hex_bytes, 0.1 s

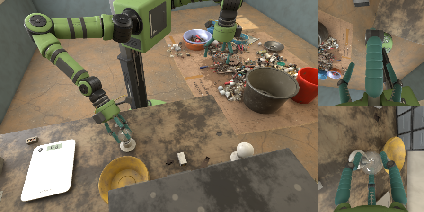R -157 593 379, 50 70 -50, 49 -71 -50, 52. L 247 460 698, 0 100 0, -54 0 -84, 102. Camera 669, -3 74 67, 100 4 0

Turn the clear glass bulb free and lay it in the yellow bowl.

80C8387CB7C67F57FD92E800800800800800800000
